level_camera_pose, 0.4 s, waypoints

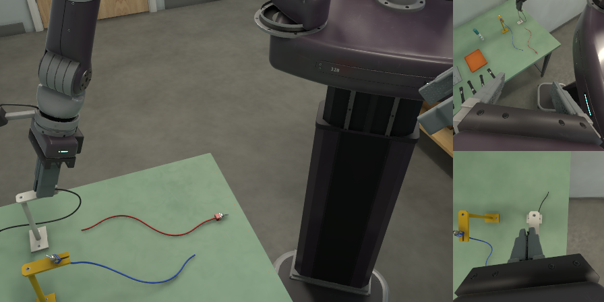R -320 600 586, -32 92 -21, -54 1 84, 7. L 281 390 535, -67 73 9, 35 20 91, 94. Camera 1638, 0 66 75, 100 0 0
R420650397468592479446501584007 L570598384433573509535520591094

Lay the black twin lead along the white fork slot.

R423644398468592477443501582000 L570598384432573509535521591094
